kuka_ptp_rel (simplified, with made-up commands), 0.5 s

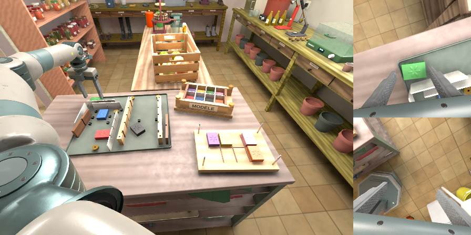R joints 100 73 -88 130 -80 97 -123, 432 -378 1032, 0 0 -100, 0 -100 0, 128. L joints 82 81 -93 52 -85 80 1, 448 848 888, 0 0 -100, 50 -87 -1, 82. Torso joints 702. Base. Head 34 45. Camera 121 47 1430, 59 40 -71, 56 -83 0

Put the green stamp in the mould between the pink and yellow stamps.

L: PTP_REL {A1 -0.27, A2 0.14, A3 0.00, A4 0.59, A5 0.30, A6 -0.28, A7 0.16}
